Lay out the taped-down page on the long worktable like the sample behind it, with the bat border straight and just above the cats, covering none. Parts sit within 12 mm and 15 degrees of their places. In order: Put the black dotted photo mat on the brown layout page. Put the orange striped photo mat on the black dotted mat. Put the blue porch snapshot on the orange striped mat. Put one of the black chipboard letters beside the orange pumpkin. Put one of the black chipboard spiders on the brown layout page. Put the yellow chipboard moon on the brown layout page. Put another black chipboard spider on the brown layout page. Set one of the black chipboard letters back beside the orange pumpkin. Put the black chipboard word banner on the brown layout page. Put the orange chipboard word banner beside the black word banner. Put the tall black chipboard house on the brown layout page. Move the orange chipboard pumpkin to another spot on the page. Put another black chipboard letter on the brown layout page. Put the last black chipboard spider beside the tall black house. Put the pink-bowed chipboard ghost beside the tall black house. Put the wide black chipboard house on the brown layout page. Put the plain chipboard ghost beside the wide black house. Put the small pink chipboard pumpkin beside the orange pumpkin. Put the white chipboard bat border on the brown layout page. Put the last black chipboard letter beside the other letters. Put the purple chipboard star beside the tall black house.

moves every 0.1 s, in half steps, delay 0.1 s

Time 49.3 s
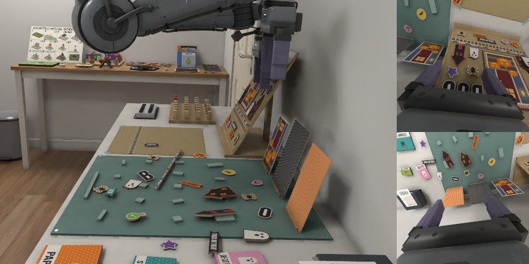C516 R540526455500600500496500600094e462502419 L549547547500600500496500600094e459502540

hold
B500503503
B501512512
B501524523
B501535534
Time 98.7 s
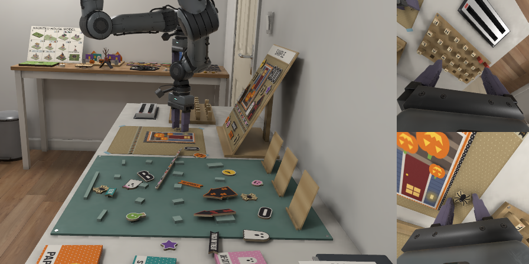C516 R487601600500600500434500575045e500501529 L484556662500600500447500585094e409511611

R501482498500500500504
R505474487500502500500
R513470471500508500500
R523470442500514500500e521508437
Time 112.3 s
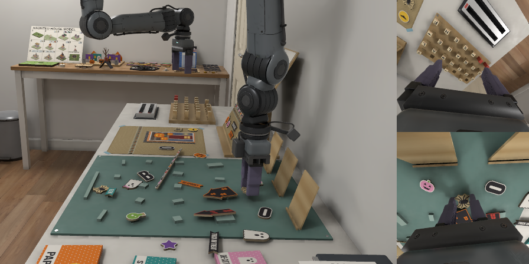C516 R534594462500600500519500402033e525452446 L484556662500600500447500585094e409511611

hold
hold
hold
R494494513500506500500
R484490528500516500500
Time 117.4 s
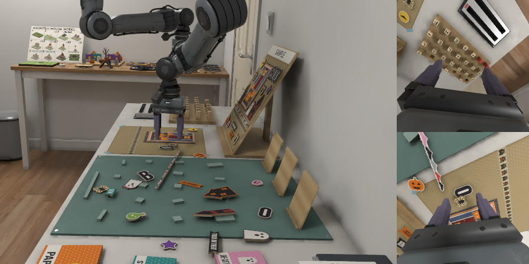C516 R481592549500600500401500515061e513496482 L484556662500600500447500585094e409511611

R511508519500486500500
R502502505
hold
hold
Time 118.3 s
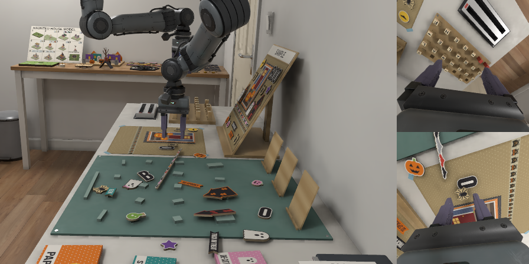C516 R483596553500600500400500504048e514496488 L484556662500600500447500585094e409511611

R501526498
R500516500
R499508502
hold
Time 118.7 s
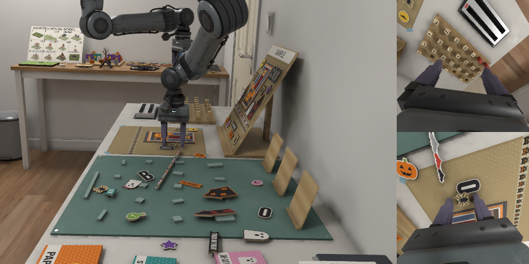C516 R483601553500600500400500504048e514497489 L484556662500600500447500585094e409511611

hold
R500500500500500500480
hold
hold
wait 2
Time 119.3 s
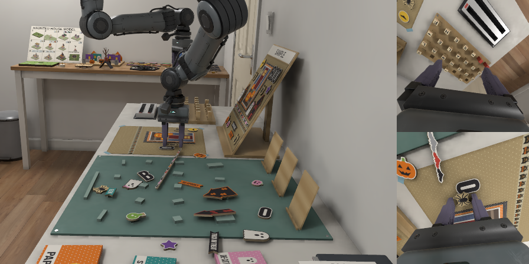C516 R483601553500600500400500504034e514497489 L484556662500600500447500585094e409511611

hold
R500494500
R500484500
R501474498
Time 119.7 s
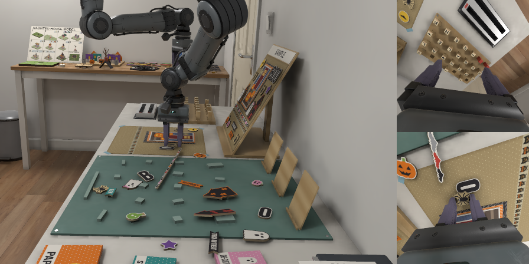C516 R483600553500600500400500504032e514497489 L484556662500600500447500585094e409511611

R500464500
R500468500
hold
hold
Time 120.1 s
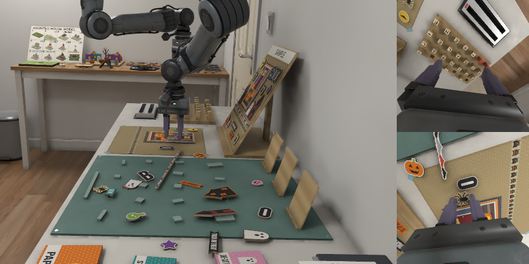C516 R483594553500600500400500504032e514496486 L484556662500600500447500585094e409511611

hold
hold
R487494495
R467490490500498500500
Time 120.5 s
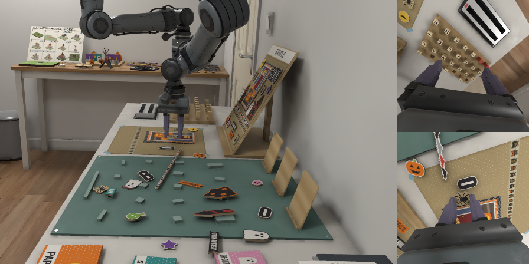C516 R483593553500600500400500504032e514496486 L484556662500600500447500585094e409511611

R438488480500494500500e489506495
R413488472500492500500e483510494
R398498467500492500500e475514496
R390510465499490502500e475516505
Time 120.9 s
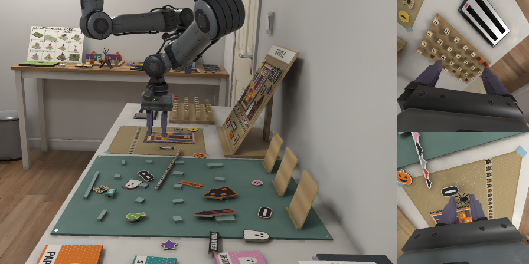C516 R468591548500600500400500499032e512497485 L484556662500600500447500585094e409511611

R393518464500490500500e479516519
R406522468500492500500e482514527
R433526477500494500500
R462526487
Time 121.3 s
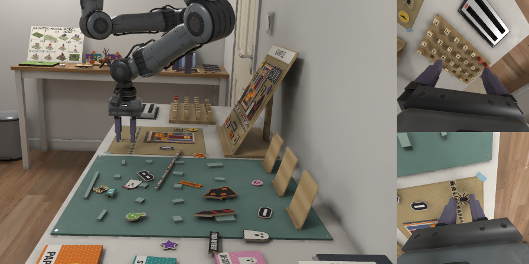C516 R446595541500600500400500493032e507501488 L484556662500600500447500585094e409511611

R483524494
R495518497
R499512502
R500508500500498500510
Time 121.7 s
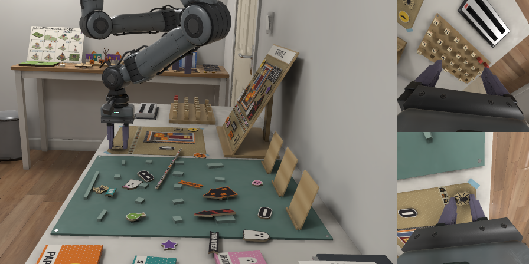C516 R442600540500600500400500492032e505502492 L484556662500600500447500585094e409511611

R501504498500498500506
hold
R500500500
hold
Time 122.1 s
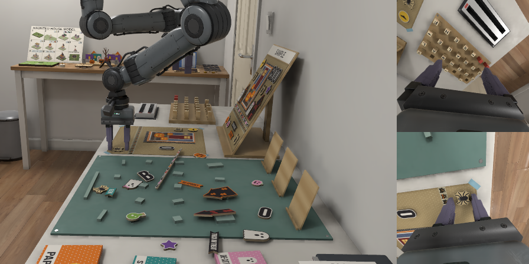C516 R442601539500600500400500491038e505502493 L484556662500600500447500585094e409511611

hold
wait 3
R500492500
R502482501500502500522
R513474502500504500500
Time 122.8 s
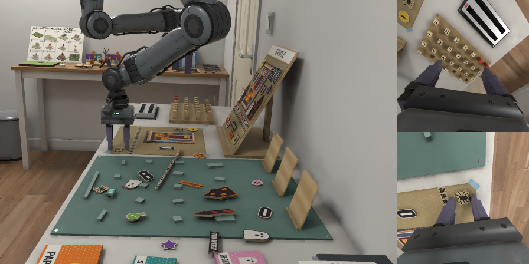C516 R442600540500600500400500491038e505502493 L484556662500600500447500585094e409511611

R527470505500508500500
R554470509500516500500
R577474512500524500500e514482454
R594480514500530500500e514482458
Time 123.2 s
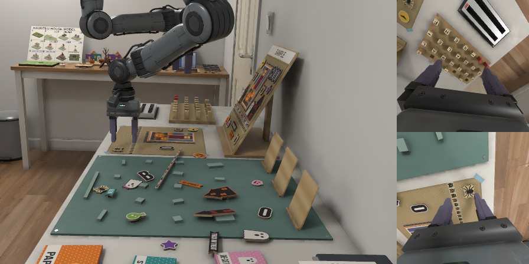C516 R448594541500600500400500499059e506500486 L484556662500600500447500585094e409511611

R597488515500532500500e511484465
R595498516500530500500
R582508515500526500500
R560512510500518500500
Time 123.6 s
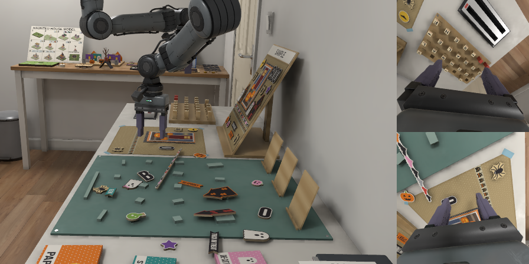C516 R470591544500600500402500522060e509497478 L484556662500600500447500585094e409511611

R535514506500512500500
R516510504
hold
hold
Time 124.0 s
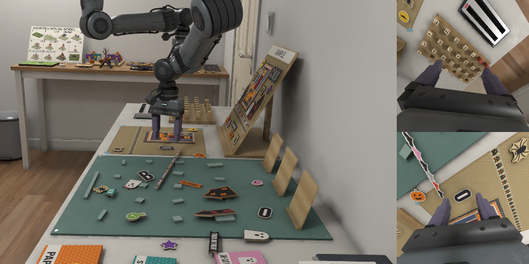C516 R479594545500600500405500532060e510496477 L484556662500600500447500585094e409511611

hold
R500514500
R500530500
R500532500
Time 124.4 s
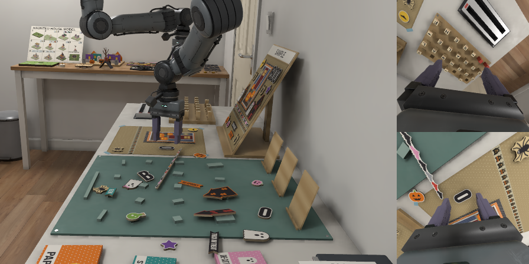C516 R479597546500600500405500532060e510496478 L484556662500600500447500585094e409511611

R500526500
R501516498
R501508498
hold
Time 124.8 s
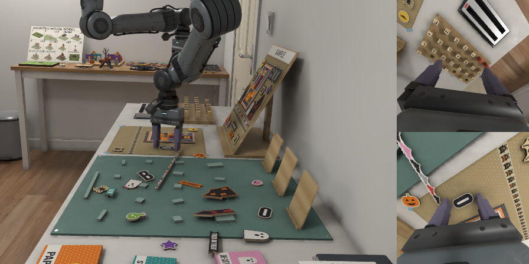C516 R479601545500600500405500532060e509497479 L484556662500600500447500585094e409511611

hold
R500500500500500500482
hold
hold
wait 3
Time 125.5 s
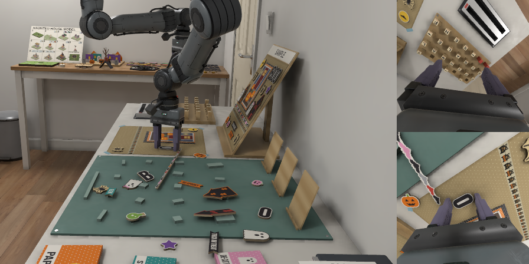C516 R479601545500600500405500532047e509497479 L484556662500600500447500585094e409511611

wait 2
R500498500
R500490500
R500478500
R500468500e508494493
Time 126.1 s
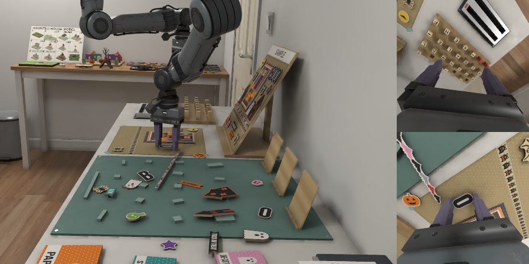C516 R479598546500600500405500532047e510496479 L484556662500600500447500585094e409511611

R500464500
R502476501
hold
hold
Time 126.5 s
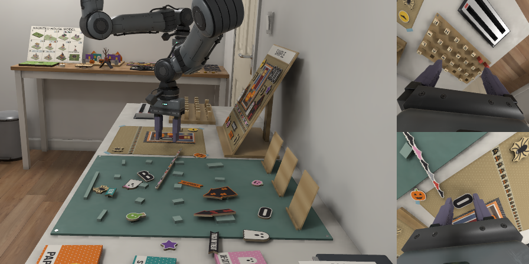C516 R479593546500600500405500532047e510496477 L484556662500600500447500585094e409511611

R508496502
R521492502
R541494503
R559502503
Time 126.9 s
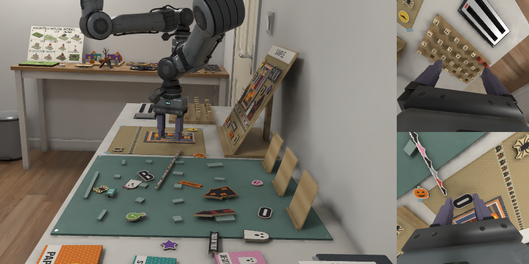C516 R482592546500600500405500532047e511495477 L484556662500600500447500585094e409511611

R567510505
R564518506
R547524504
R528528503
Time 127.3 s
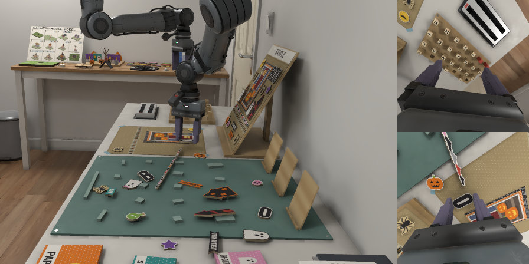C516 R496595547500600500405500532047e515493478 L484556662500600500447500585094e409511611

R511524501
R502518501
R501512498
R500508500500500500510
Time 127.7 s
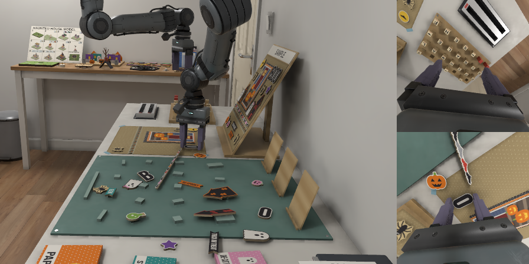C516 R499600547500600500405500532047e515494480 L484556662500600500447500585094e409511611

R500504500500500500506
hold
hold
hold
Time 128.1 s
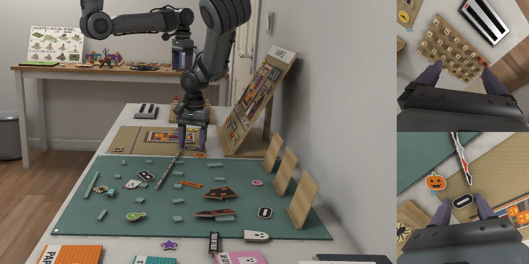C516 R499601547500600500405500531056e515494480 L484556662500600500447500585094e409511611

hold
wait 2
R500492500
R499482497500500500476e509490496
R501474485
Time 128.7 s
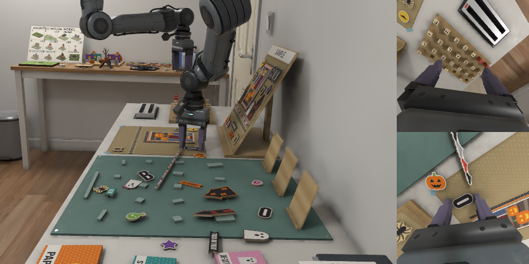C516 R499600547500600500405500532053e515494480 L484556662500600500447500585094e409511611

R505470469500498500500
R506470438500496500500
R508474412500494500500
R509480393500494500500
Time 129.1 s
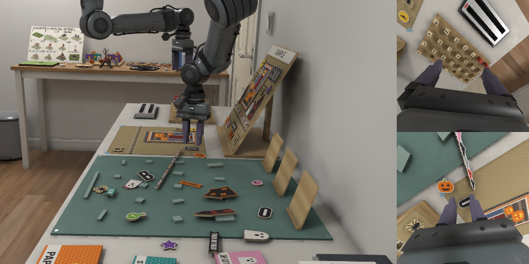C516 R499594540500600500405500530029e517488472 L484556662500600500447500585094e409511611

R511486385500494500500
R512494383500494500500
R512500383500494500500
R512500383500494500500
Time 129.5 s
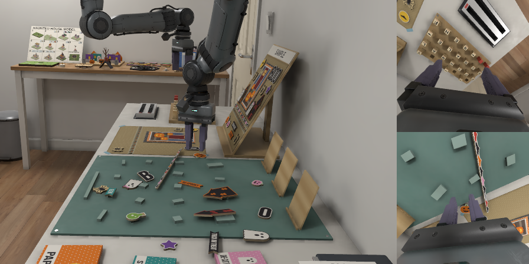C516 R502591511500600500403500525029e518471450 L484556662500600500447500585094e409511611

R512500383500494500500
R510500382500492500500
R510500382500492500500
R512500383500494500500
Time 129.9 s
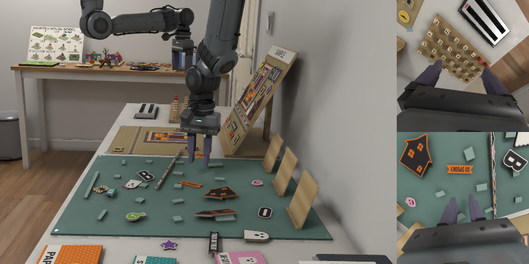C516 R504591488500600500402500520029e516460441 L484556662500600500447500585094e409511611

R512500383500494500500
R512500383500494500500
R512500383500494500500
R512500383500494500500
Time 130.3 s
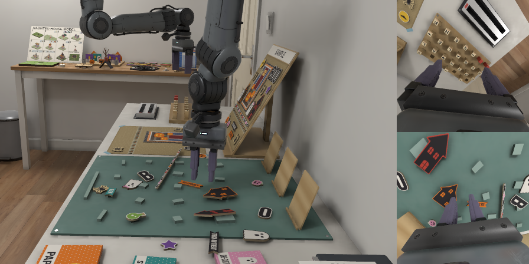C516 R507591462500600500401500516029e514449435 L484556662500600500447500585094e409511611

R510500382500494500500
R512500383500494500500
R511500385500494500500
R510502391500494500500
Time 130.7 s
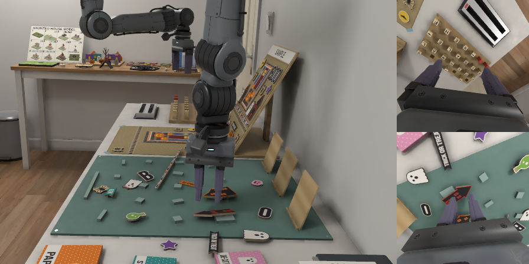C516 R510591435500600500401500511029e513445433 L484556662500600500447500585094e409511611

R508504403500494500500
R506508431
R505512460e499520506
R502510483
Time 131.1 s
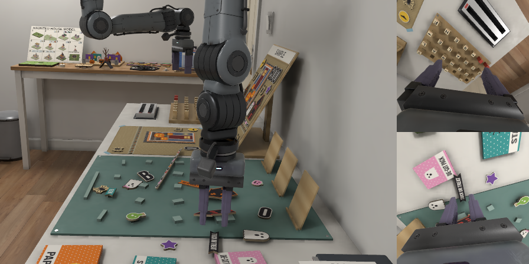C516 R512591414499600500400499507029e511448432 L484556662500600500447500585094e409511611

hold
hold
hold
hold
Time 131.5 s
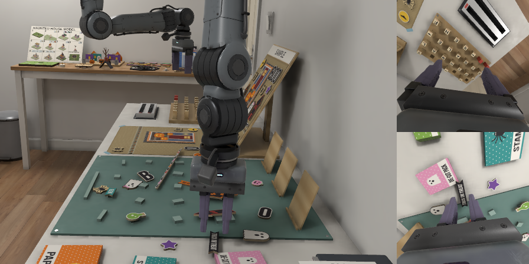C516 R512593412500600500400500507029e511450433 L484556662500600500447500585094e409511611

hold
R502516501
R502530501500498500500
R499532502
R498526499
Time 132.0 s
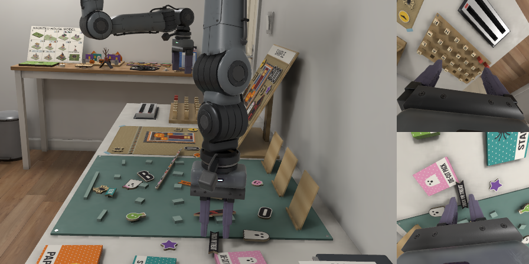C516 R512596412500600500400500506029e510453434 L484556662500600500447500585094e409511611

R500516500
R500508500
hold
hold
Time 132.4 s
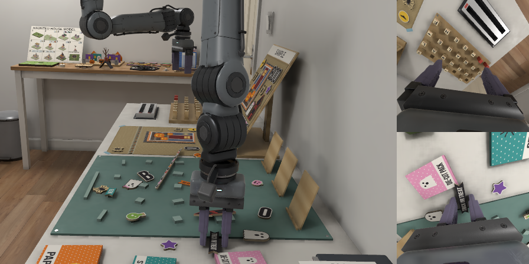C516 R512600412500600500400500506029e509457435 L484556662500600500447500585094e409511611

R500500500500500500481
hold
hold
hold
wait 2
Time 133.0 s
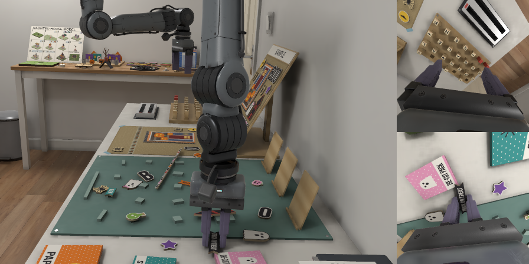C516 R512600412500600500400500506017e509458435 L484556662500600500447500585094e409511611

R500498500
R500488500500500500494
R500478500
R501468498
